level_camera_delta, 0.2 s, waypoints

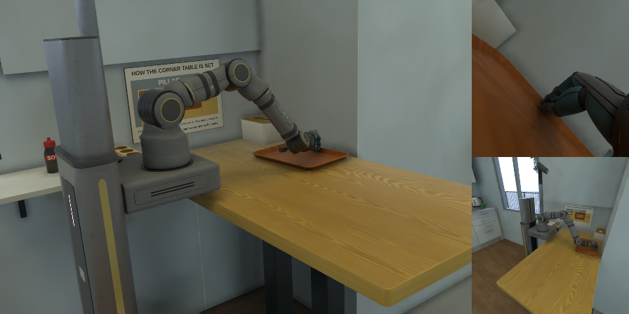R 265 443 1680, 32 75 58, 36 -66 66, 0, tips 12 35 105, 17 41 105, 3 42 105. Base. Camera 414, -2 26 96, 100 6 0

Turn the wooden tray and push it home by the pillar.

R513501512500500500501t501505499i500499499m500499499 B500500500
